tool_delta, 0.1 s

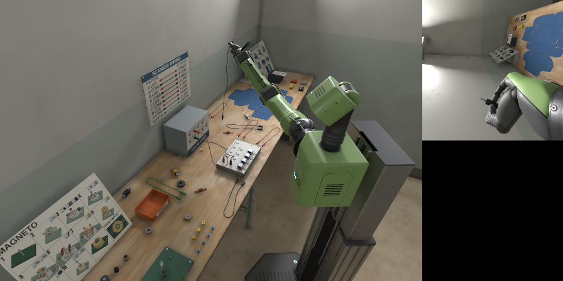R 108 518 1642, -62 -32 72, 50 54 68, 1, tips 19 35 106, 19 56 107, 6 45 63, -10 43 56. Base. Camera 1059, -1 61 79, 100 1 0

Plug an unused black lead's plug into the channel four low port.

R500500500500500500499t501508496i501493496m500500500r500500500
